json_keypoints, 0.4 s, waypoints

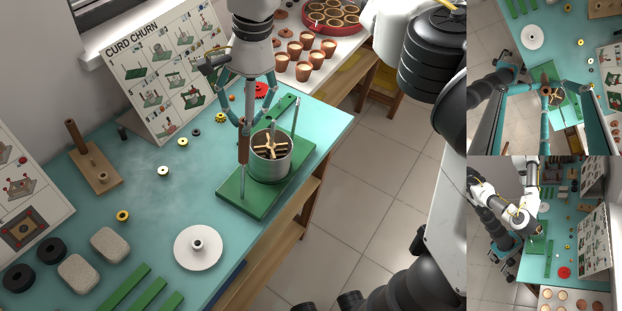R 274 -330 1080, 2 -3 -100, -19 -98 3, 17, tips 0 -13 199, 14 9 199, -13 8 199. Base. Camera 401 134 1556, -14 -63 -76, -98 22 0
{"arm": {"points": [271.8, -326.3, 1199.6, 277.3, -312.2, 1079.1, 270.2, -348.8, 1080.2], "thumb": [0.0, -13.4, 198.6], "index": [14.1, 8.9, 199.1], "middle": [-12.6, 8.2, 198.9]}, "base": [0.0, 0.0, 0.000]}

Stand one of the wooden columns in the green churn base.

{"arm": {"points": [269.8, -325.0, 1187.5, 275.6, -319.7, 1067.2, 271.2, -342.1, 1068.2], "thumb": [1.0, -2.8, 194.9], "index": [-5.3, -3.1, 191.3], "middle": [2.1, 3.3, 194.1]}, "base": [0.1, -0.1, 0.001]}
